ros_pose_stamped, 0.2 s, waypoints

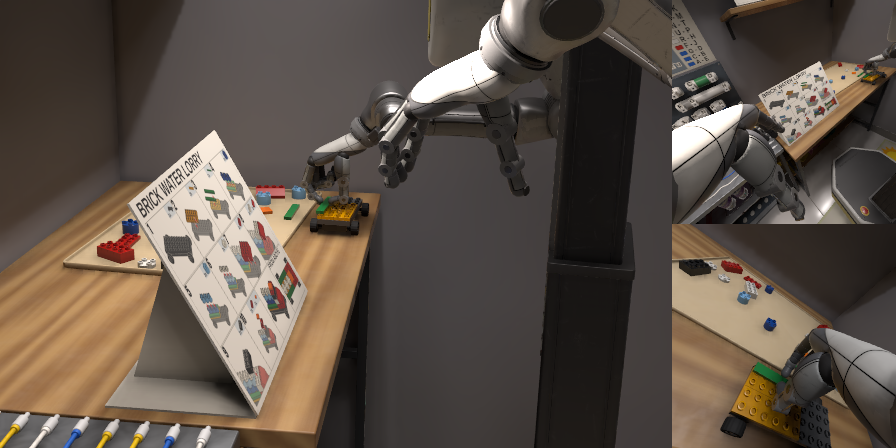R 395 -336 51, 4 3 -100, 100 1 4, 1, tips 18 39 122, 19 64 123, 7 48 71, -11 45 63. L 30 500 345, -7 -33 -94, -98 19 0, 104, tips 9 10 133, 25 -112 135, 6 -113 135, -11 -113 131. Base. Camera -87 1430 578, 24 -92 -30, -97 -26 2
right_pose: {position: {x: 0.3954, y: -0.3356, z: 0.0505}, orientation: {x: 0.705, y: 0.709, z: 0.022, w: 0.003}}
right_gripper: {position: 0.0011}
right_thumb: {thumb_x: 0.0177, thumb_y: 0.0386, thumb_z: 0.1222}
right_index: {index_x: 0.0187, index_y: 0.0641, index_z: 0.1235}
right_middle: {middle_x: 0.0072, middle_y: 0.0476, middle_z: 0.0712}
right_ring: {ring_x: -0.0107, ring_y: 0.0452, ring_z: 0.0634}
left_pose: {position: {x: 0.0300, y: 0.4998, z: 0.3452}, orientation: {x: 0.626, y: -0.761, z: 0.108, w: 0.134}}
left_gripper: {position: 0.1037}
left_thumb: {thumb_x: 0.0088, thumb_y: 0.0099, thumb_z: 0.1331}
left_index: {index_x: 0.0249, index_y: -0.1125, index_z: 0.1348}
left_middle: {middle_x: 0.0065, middle_y: -0.1126, middle_z: 0.1353}
left_ring: {ring_x: -0.0114, ring_y: -0.1132, ring_z: 0.1313}
base: {forward: 0.0000, left: 0.0000, turn_left: 0.000}

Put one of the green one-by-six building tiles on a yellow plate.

right_pose: {position: {x: 0.3945, y: -0.3358, z: 0.0466}, orientation: {x: 0.705, y: 0.709, z: 0.023, w: 0.004}}
right_gripper: {position: 0.0004}
right_thumb: {thumb_x: 0.0177, thumb_y: 0.0416, thumb_z: 0.1212}
right_index: {index_x: 0.0197, index_y: 0.0610, index_z: 0.1218}
right_middle: {middle_x: 0.0072, middle_y: 0.0476, middle_z: 0.0714}
right_ring: {ring_x: -0.0108, ring_y: 0.0457, ring_z: 0.0634}
left_pose: {position: {x: 0.0304, y: 0.5003, z: 0.3447}, orientation: {x: 0.625, y: -0.761, z: 0.111, w: 0.134}}
